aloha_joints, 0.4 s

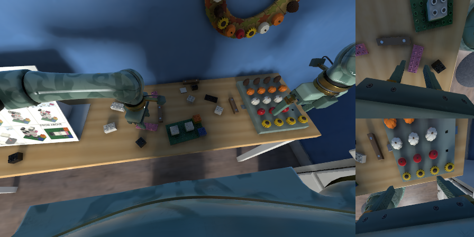R joints 22 103 -28 124 114 -81 52, 354 -446 140, 0 0 -100, 0 -100 0, 110. L joints 91 30 -102 112 102 -93 6, 425 94 59, 0 -1 -100, -96 29 -1, 47. Torso joints 255. Base. Camera 166 -9 530, 47 -6 -88, -13 -99 0
[1.581, 0.519, -1.773, 1.951, 1.786, -1.620, 0.097, 0.42, 0.381, 1.800, -0.497, 2.158, 1.992, -1.410, 0.908, 1.00, 0.255, 0.000, 0.000, 0.000]

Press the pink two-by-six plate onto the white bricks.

[1.535, 0.516, -1.781, 1.923, 1.732, -1.596, 0.065, 0.42, 0.381, 1.800, -0.497, 2.158, 1.991, -1.410, 0.908, 1.00, 0.255, 0.000, 0.000, 0.000]
